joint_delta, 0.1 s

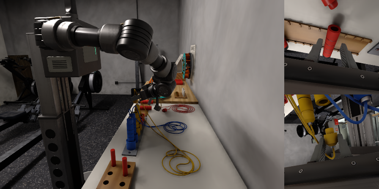R joints 86 25 -118 89 -41 62 -159, 387 -90 228, -74 53 -41, -58 -81 0, 29. L joints 80 31 -117 81 -71 10 -45, 455 312 70, -34 3 -94, -9 -100 0, 42. Torso joints 836. Base. Camera 473 -924 474, -6 96 -26, 100 5 -2

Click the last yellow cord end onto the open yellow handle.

R471478474458513502472472 L500500500499500500499500 B500500500
